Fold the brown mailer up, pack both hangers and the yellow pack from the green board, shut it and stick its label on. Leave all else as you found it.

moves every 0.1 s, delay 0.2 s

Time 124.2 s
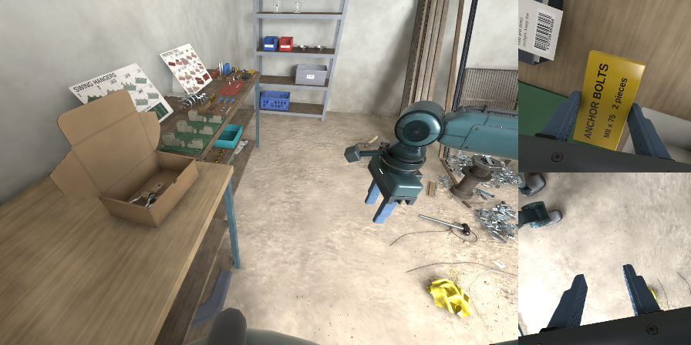C540 R567598333500600500505500600044e623536283 L348599290491600501599509491055e368541216

L549495524500498499500
L551496521500498499500
L552498517500498498500e501505525
L552499513500498498500e501503524
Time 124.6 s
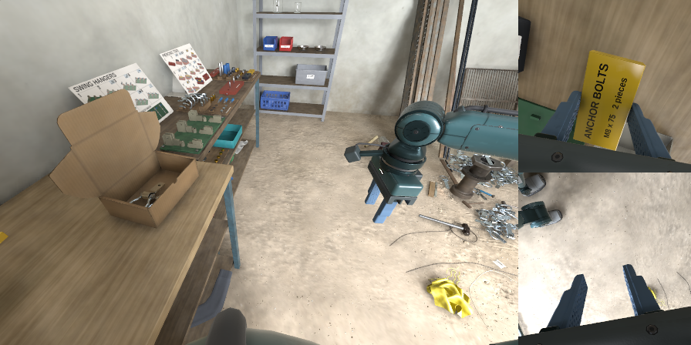C540 R567598333500600500505500600044e624536283 L367596302492600501600508495055e367545227

L553501511500498499500
L554502509500498499500
L554502510500498499500
L553503511500498499500
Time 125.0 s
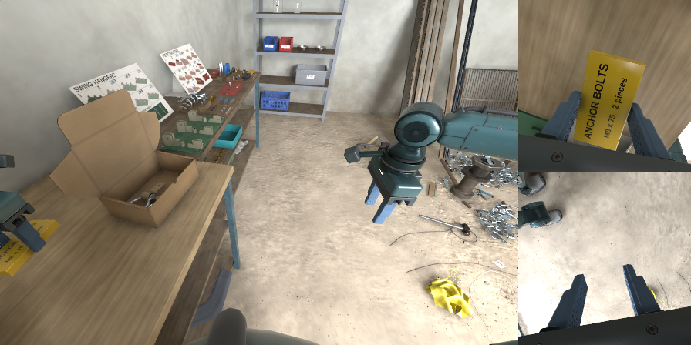C540 R567598333500600500505500600044e624536283 L390595308494600501600506498055e368547238

L552502514500498499500
L553502517500498498500
L551501520500498498500
L550501522500498499500e525506544
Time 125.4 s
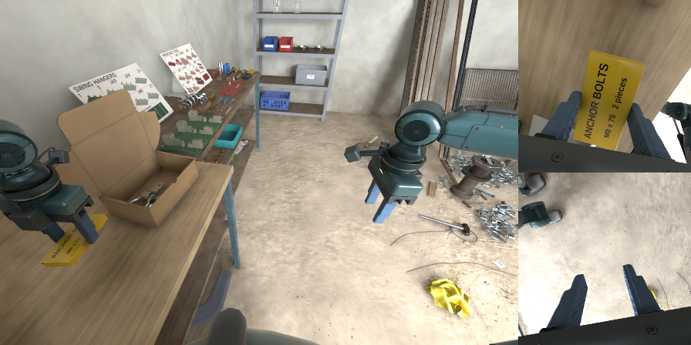C540 R567598333500600500505500600044e624536283 L413596313495600500600505501055e372552253

L549501524500498499500e529503544
L548501526500498499500e532502542
L548501527501498499500
L548500527501498499500
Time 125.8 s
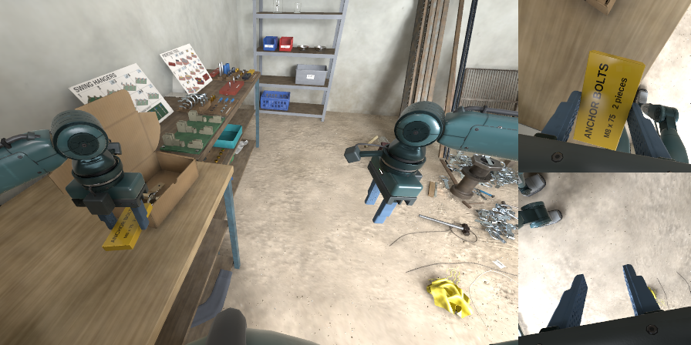C540 R567598333500600500505500600044e623536283 L434597323496600500600504504055e382555272

L548500526
L547501526500498499500
L548501526
L548500527501498499500
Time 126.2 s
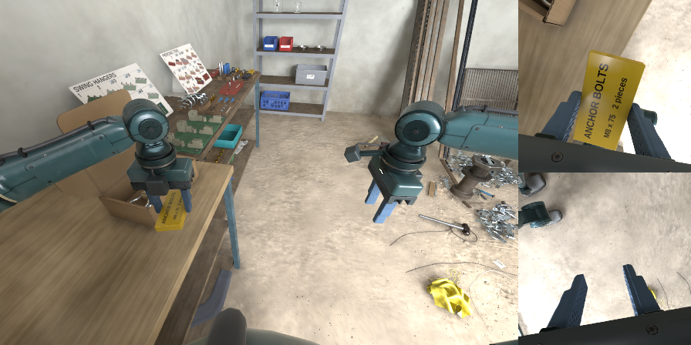C540 R567598333500600500505500600044e623536283 L454597334497600499600503507055e398556289

L549500527501498499500
L548501527501498499500
L547501527501498499500e552492514
L546500526501498498500e553489511
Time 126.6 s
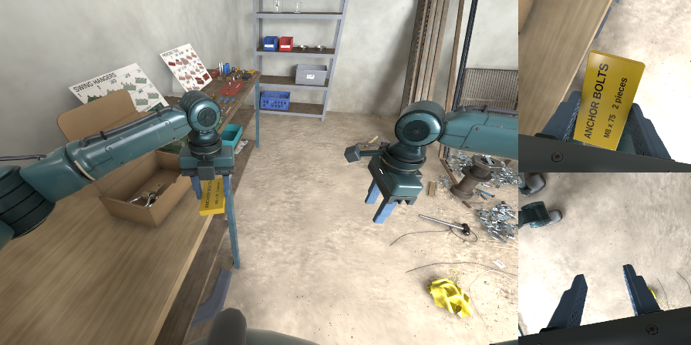C540 R567598333500600500505500600044e623536283 L475598346498600499599502510055e419555300

L530500516
hold
L499500502
hold
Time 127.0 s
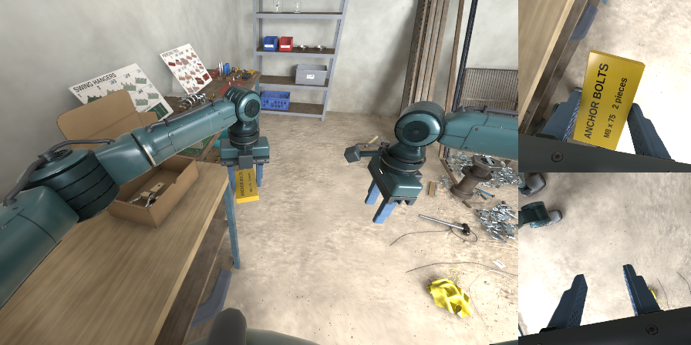C540 R567598333500600500505500600044e623536283 L492598355500600499599501512055e439552304

hold
hold
B501499502
B503496505
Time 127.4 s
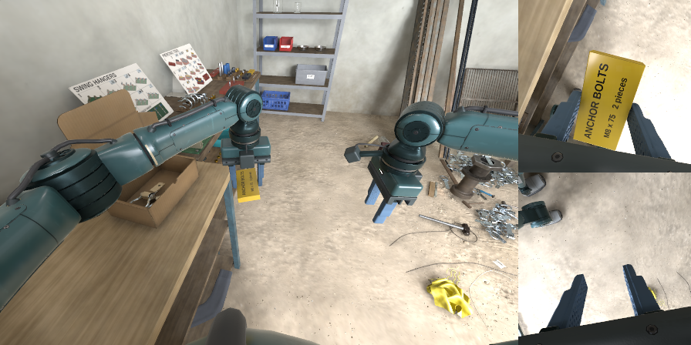C540 R567598333500600500505500600044e624536283 L493599356500600500599500512055e439552304

B504493508
B505491512
B507488516
B509485519
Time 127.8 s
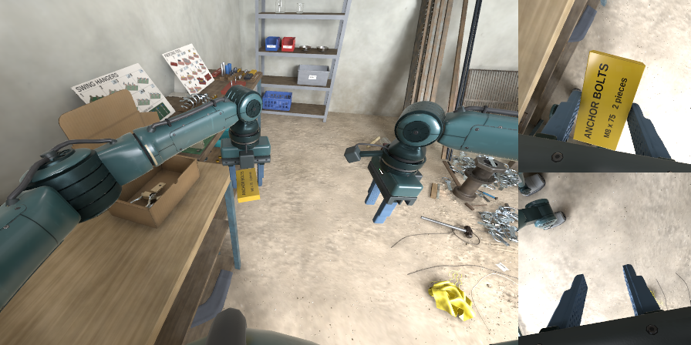C540 R567598333500600500505500600044e624536283 L493599356500600500599500512055e439552304

B511483523
B512481526
B514478529
B515476532
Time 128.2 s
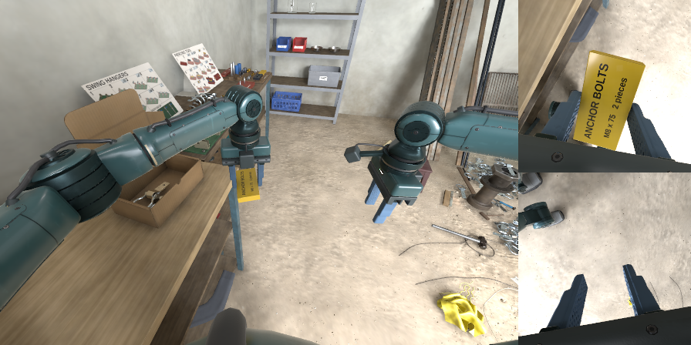C540 R567598333500600500505500600044e624536285 L493599356500600500599500512055e439552305

B517474535
B518472538
B519470540
B520469543
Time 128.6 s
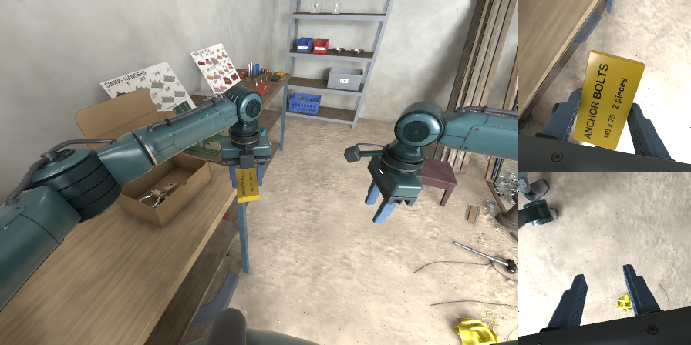C540 R567598333500600500505500600044e623536283 L493598356500600500599500512055e439552304

B521467545
B522465547
B523465548
B524464549
